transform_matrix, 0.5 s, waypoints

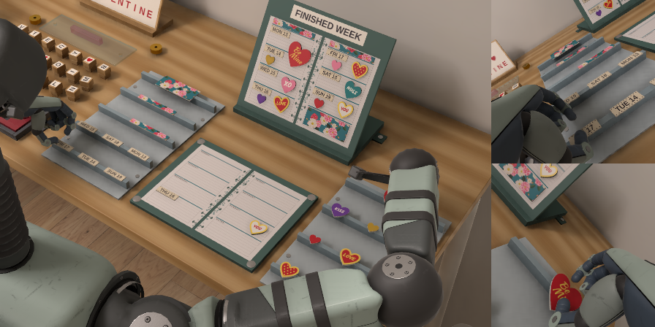R 595 -344 25, 4 18 -98, 100 2 4, 16, tips 14 18 90, 14 57 92, 5 37 63, -8 34 55. L 438 261 29, -5 -37 -93, -99 14 0, 8, tips 14 -24 91, 15 -54 92, 5 -36 62, -8 -34 55. Base. Camera -338 -545 1011, 63 34 -70, 47 -88 0
right matrix: -0.030 0.999 0.036 0.595 0.984 0.024 0.176 -0.344 0.175 0.041 -0.984 0.025; gripper: 0.016; thumb: 0.014 0.018 0.090; index: 0.014 0.057 0.092; middle: 0.005 0.037 0.063; ring: -0.008 0.034 0.055
left matrix: -0.129 -0.990 -0.055 0.438 -0.919 0.140 -0.369 0.261 0.373 0.002 -0.928 0.029; gripper: 0.008; thumb: 0.014 -0.024 0.091; index: 0.015 -0.054 0.092; middle: 0.005 -0.036 0.062; ring: -0.008 -0.034 0.055
base: 0.000 0.000 0.000

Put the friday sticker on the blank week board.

right matrix: 0.189 0.976 0.108 0.594 0.978 -0.198 0.070 -0.346 0.090 0.092 -0.992 0.022; gripper: 0.014; thumb: 0.014 0.020 0.090; index: 0.014 0.058 0.091; middle: 0.005 0.037 0.062
